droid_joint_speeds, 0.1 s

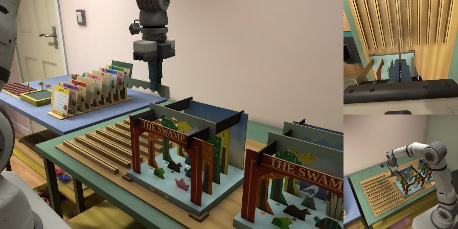R joints -19 23 102 1 54 -74, 549 166 212, 1 1 -100, 100 3 1, 2. Torso joints 475. Base. Camera 21 -421 411, 67 66 -34, 70 -71 -1

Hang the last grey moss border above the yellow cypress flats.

[0.14, -0.12, 0.01, 0.00, 0.11, -0.14, 1.00, 0.000, 0.000, 0.000, 0.00]
